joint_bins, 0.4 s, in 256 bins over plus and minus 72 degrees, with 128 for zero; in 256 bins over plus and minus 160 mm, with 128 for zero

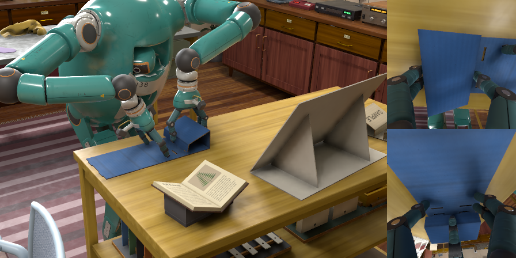R joints 40 80 -24 130 88 -64 -113, 383 -207 22, 7 46 -89, -97 24 5, 84, tips 0 -51 145, 12 50 146, -12 49 147. L joints 121 23 -92 93 -85 73 -9, 409 -103 36, 0 -1 -100, -24 -97 1, 79, tips 0 49 146, 12 -46 147, -12 -47 147. Torso joints 386. Base. Camera 1357 -1132 687, -61 68 -41, 74 67 1

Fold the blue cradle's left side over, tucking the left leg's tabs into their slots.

128 128 128 128 128 128 128 139 128 129 128 128 127 129 128 128 128 130 124 126 124 129 133 128 125 128 128 128 128 128 128 128 127 128 128 128 128 128
